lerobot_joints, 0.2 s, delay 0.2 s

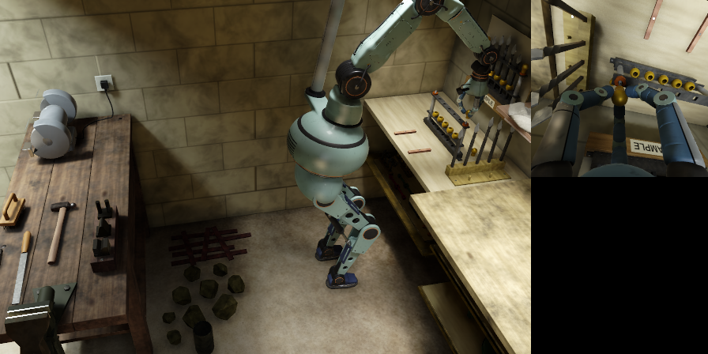R joints 8 21 103 1 46 -83, 460 -68 923, -1 -1 -100, 27 96 -1, 20, tips 0 -18 146, 16 9 146, -16 9 145. Torso joints 242. Base. Camera -709 -1612 1963, 16 77 -62, 98 -20 0
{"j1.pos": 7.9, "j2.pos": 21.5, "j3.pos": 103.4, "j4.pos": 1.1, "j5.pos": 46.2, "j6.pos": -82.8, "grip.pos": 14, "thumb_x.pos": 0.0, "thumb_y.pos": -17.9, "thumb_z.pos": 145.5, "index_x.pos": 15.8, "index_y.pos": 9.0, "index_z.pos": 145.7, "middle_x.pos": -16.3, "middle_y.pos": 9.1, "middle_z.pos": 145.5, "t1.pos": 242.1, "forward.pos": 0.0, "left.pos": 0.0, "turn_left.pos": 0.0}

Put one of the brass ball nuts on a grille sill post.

{"j1.pos": 7.9, "j2.pos": 22.3, "j3.pos": 103.2, "j4.pos": 1.6, "j5.pos": 45.5, "j6.pos": -83.3, "grip.pos": 4, "thumb_x.pos": 0.0, "thumb_y.pos": -9.8, "thumb_z.pos": 141.7, "index_x.pos": 4.7, "index_y.pos": 2.7, "index_z.pos": 139.7, "middle_x.pos": -5.3, "middle_y.pos": 3.1, "middle_z.pos": 140.4, "t1.pos": 242.1, "forward.pos": 0.0, "left.pos": 0.0, "turn_left.pos": 0.0}
